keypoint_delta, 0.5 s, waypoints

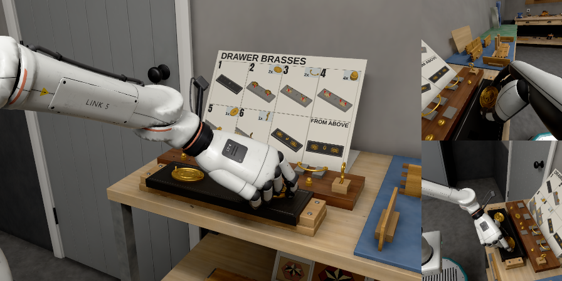R 103 407 763, 31 80 52, 86 0 -51, 47, tips 22 20 176, 21 113 178, 9 64 89, -14 61 79, -31 59 72. Base. Camera 471, -1 37 93, 100 3 0

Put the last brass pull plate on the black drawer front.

R500500500496501503503501498t500498500i500502500m500500500r500500500l501500500 B500500500
